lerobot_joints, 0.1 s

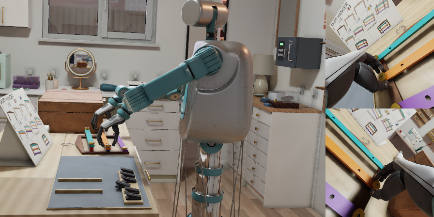R joints 40 36 -41 79 46 -53 3, 565 -254 47, 1 0 -100, 93 37 1, 33, tips 16 23 124, 23 71 126, 6 71 125. L joints 63 14 -93 93 24 -94 108, 463 48 47, 0 1 -100, -91 -42 -1, 34, tips 15 -22 124, 24 -72 125, 7 -72 125. Torso joints 410. Base. Camera 45 2000 530, 9 -98 -15, -99 -10 5
{"right_j1.pos": 39.8, "right_j2.pos": 36.1, "right_j3.pos": -41.4, "right_j4.pos": 79.5, "right_j5.pos": 46.2, "right_j6.pos": -53.3, "right_j7.pos": 3.3, "right_grip.pos": 35, "right_thumb_x.pos": 15.6, "right_thumb_y.pos": 23.1, "right_thumb_z.pos": 124.1, "right_index_x.pos": 23.4, "right_index_y.pos": 71.1, "right_index_z.pos": 125.7, "right_middle_x.pos": 6.4, "right_middle_y.pos": 71.5, "right_middle_z.pos": 125.5, "left_j1.pos": 62.6, "left_j2.pos": 13.6, "left_j3.pos": -92.9, "left_j4.pos": 92.5, "left_j5.pos": 23.8, "left_j6.pos": -93.8, "left_j7.pos": 107.9, "left_grip.pos": 36, "left_thumb_x.pos": 15.4, "left_thumb_y.pos": -22.5, "left_thumb_z.pos": 124.0, "left_index_x.pos": 24.2, "left_index_y.pos": -71.8, "left_index_z.pos": 125.0, "left_middle_x.pos": 6.7, "left_middle_y.pos": -71.9, "left_middle_z.pos": 125.0, "t1.pos": 410.2, "forward.pos": 0.0, "left.pos": 0.0, "turn_left.pos": 0.0}

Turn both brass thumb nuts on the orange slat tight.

{"right_j1.pos": 39.6, "right_j2.pos": 36.2, "right_j3.pos": -41.3, "right_j4.pos": 79.7, "right_j5.pos": 46.0, "right_j6.pos": -53.5, "right_j7.pos": 3.7, "right_grip.pos": 35, "right_thumb_x.pos": 15.7, "right_thumb_y.pos": 22.9, "right_thumb_z.pos": 124.1, "right_index_x.pos": 23.4, "right_index_y.pos": 71.0, "right_index_z.pos": 125.7, "right_middle_x.pos": 6.4, "right_middle_y.pos": 71.5, "right_middle_z.pos": 125.5, "left_j1.pos": 62.6, "left_j2.pos": 13.6, "left_j3.pos": -92.9, "left_j4.pos": 92.6, "left_j5.pos": 23.8, "left_j6.pos": -93.8, "left_j7.pos": 107.9, "left_grip.pos": 36, "left_thumb_x.pos": 15.2, "left_thumb_y.pos": -22.9, "left_thumb_z.pos": 124.0, "left_index_x.pos": 24.2, "left_index_y.pos": -71.8, "left_index_z.pos": 125.0, "left_middle_x.pos": 6.7, "left_middle_y.pos": -72.6, "left_middle_z.pos": 125.3, "t1.pos": 410.2, "forward.pos": 0.0, "left.pos": -0.2, "turn_left.pos": 0.0}
